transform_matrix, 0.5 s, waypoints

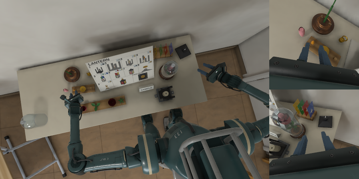R 453 -240 944, 63 43 -65, 56 -83 0, 44. L 438 639 851, 63 24 -74, 37 -93 2, 28. Base. Camera 278 237 1922, 11 -2 -99, -17 -99 0
right matrix: 0.535 0.563 0.630 0.453 0.365 -0.826 0.429 -0.240 0.762 0.001 -0.648 0.944; gripper: 0.044
left matrix: 0.683 0.373 0.628 0.438 0.287 -0.928 0.238 0.639 0.672 0.018 -0.741 0.851; gripper: 0.028
base: 0.000 0.000 0.000

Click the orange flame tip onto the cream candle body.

right matrix: 0.533 0.563 0.631 0.453 0.365 -0.826 0.429 -0.240 0.763 0.002 -0.646 0.945
left matrix: 0.683 0.373 0.628 0.471 0.287 -0.928 0.238 0.656 0.672 0.018 -0.740 0.799
